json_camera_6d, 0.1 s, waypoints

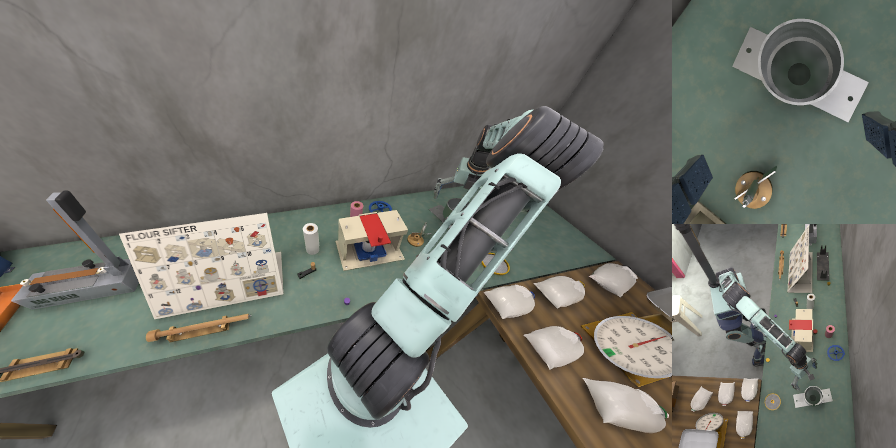R 453 -84 842, 9 51 85, 91 30 -28, 137. Base. Camera 728, 0 -69 -73
{"arm": {"position": [0.453, -0.084, 0.842], "rotation": [0.405, -0.802, 0.439, 0.909, 0.303, -0.284], "gripper": 0.137}, "base": [0.000, 0.000, 0.000]}

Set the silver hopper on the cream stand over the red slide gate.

{"arm": {"position": [0.481, -0.094, 0.862], "rotation": [0.463, -0.793, 0.395, 0.878, 0.349, -0.329], "gripper": 0.137}, "base": [0.000, 0.000, 0.000]}
